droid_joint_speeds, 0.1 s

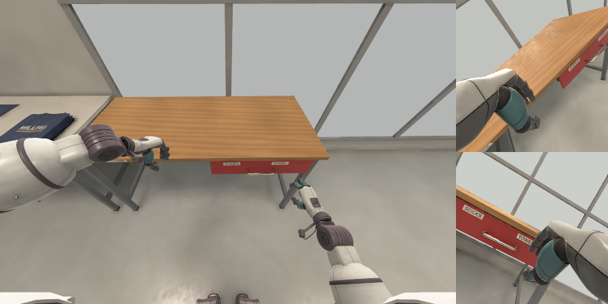R joints -14 20 8 118 30 -15 -4, 511 -334 786, 60 10 -79, 80 0 60, 45, tips 21 25 154, 30 90 155, 6 91 155. L joints 55 75 -54 129 49 -56 41, 563 294 974, 0 -1 -100, -96 29 -1, 40, tips 21 -27 153, 30 -88 155, 6 -88 154. Torso joints 526. Base. Head 0 49. Camera 158 0 1499, 66 0 -75, 0 -100 0

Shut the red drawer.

done
